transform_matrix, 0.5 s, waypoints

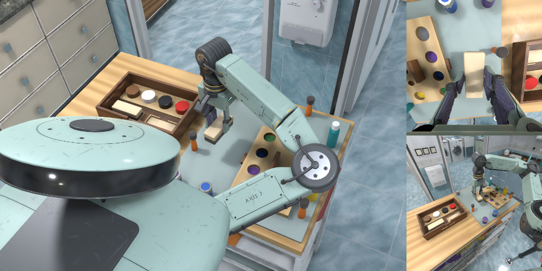R 610 64 121, 0 1 -100, 13 99 1, 38. Base. Camera -87 -342 997, 55 36 -75, 48 -88 -8
matrix: -0.992 0.130 0.005 0.610 0.130 0.992 0.006 0.064 -0.004 0.007 -1.000 0.121; gripper: 0.038
base: 0.000 0.000 0.000

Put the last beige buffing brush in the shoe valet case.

matrix: -0.723 0.691 0.002 0.610 0.691 0.723 0.003 0.160 0.001 0.003 -1.000 0.145; gripper: 0.000
base: -0.001 0.000 0.000
